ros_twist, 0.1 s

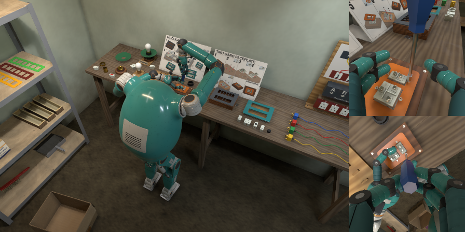R 437 38 1045, 1 -2 -100, -52 -86 1, 13, tips 0 -14 145, 12 19 146, -12 13 146. L 444 46 918, 40 -85 -33, -91 -42 -2, 50, tips 0 35 145, 12 -33 147, -12 -33 147. Base. Camera -872 -680 2171, 58 35 -73, 51 -86 0

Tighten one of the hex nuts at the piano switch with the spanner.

right_twist: {linear: {x: 0.000, y: 0.000, z: 0.000}, angular: {x: 0.00, y: 0.00, z: 0.00}}
right_gripper: {position: 0.001}
right_thumb: {thumb_x: 0.000, thumb_y: 0.000, thumb_z: 0.000}
right_index: {index_x: 0.000, index_y: 0.000, index_z: 0.000}
right_middle: {middle_x: 0.000, middle_y: 0.000, middle_z: 0.000}
left_twist: {linear: {x: 0.000, y: 0.000, z: 0.000}, angular: {x: 0.00, y: 0.00, z: 0.00}}
left_gripper: {position: 0.050}
left_thumb: {thumb_x: 0.000, thumb_y: 0.000, thumb_z: 0.000}
left_index: {index_x: 0.000, index_y: 0.000, index_z: 0.000}
left_middle: {middle_x: 0.000, middle_y: 0.000, middle_z: 0.000}
cmd_vel: {linear: {x: 0.000, y: 0.000}, angular: {z: 0.00}}
